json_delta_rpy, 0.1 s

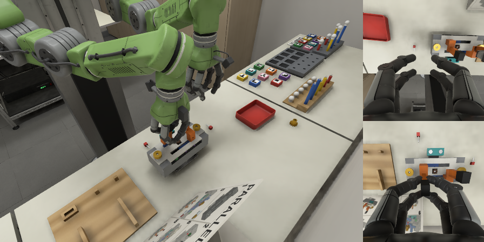R 538 10 165, -12 0 -99, -1 100 0, 4, tips 18 -8 146, 18 12 146, -18 4 146, -18 -6 147. L 499 177 206, 1 0 -100, 0 -100 0, 30, tips 18 23 146, 18 -23 146, -18 -23 146, -18 23 146. Base. Camera 857 -203 582, -56 45 -69, 66 75 -6

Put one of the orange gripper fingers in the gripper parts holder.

{"right": {"position": {"x": -1.9, "y": -7.3, "z": 7.0}, "rotation": {"roll": -0.2, "pitch": -0.7, "yaw": 0.0}, "grip": 0.00}}
